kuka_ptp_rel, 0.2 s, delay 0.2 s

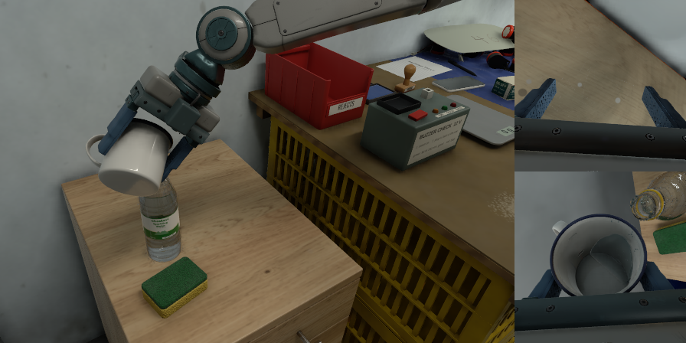R joints 6 52 49 84 -35 -129, 530 -778 253, 66 -9 -74, -73 17 -67, 81. L joints 31 0 91 0 -95 -151, 711 238 438, 45 0 -89, 44 -87 22, 110. Torso joints 892. Camera 658 -304 569, -47 -66 -58, -83 55 5

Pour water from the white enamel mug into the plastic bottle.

R: PTP_REL {A1 -0.05, A2 -0.02, A3 0.38, A4 -1.32, A5 -0.20, A6 0.91}
R: GRIP(71.1)
L: PTP_REL {A1 -0.03, A2 -0.01, A3 0.10, A4 -0.01, A5 -0.05, A6 0.00}
